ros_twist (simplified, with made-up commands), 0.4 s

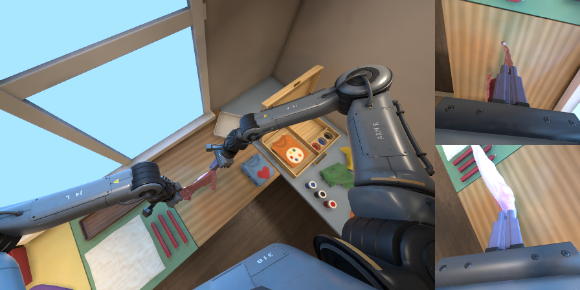R 382 -79 289, -8 56 -83, 98 -10 -16, 2. L 336 119 290, 0 0 -100, 97 23 0, 2. Base. Head -25 67. Camera 213 -24 965, 36 -17 -92, -42 -91 0

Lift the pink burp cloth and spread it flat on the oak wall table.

right_twist: {linear: {x: 0.005, y: -0.007, z: -0.002}, angular: {x: 0.24, y: -0.21, z: 0.44}}
right_gripper: {position: 0.000}
left_twist: {linear: {x: 0.002, y: 0.009, z: -0.002}, angular: {x: 0.00, y: 0.00, z: 0.00}}
left_gripper: {position: 0.000}
cmd_vel: {linear: {x: 0.000, y: 0.000}, angular: {z: 0.000}}
head: {pan: 0.00, tilt: 0.00}
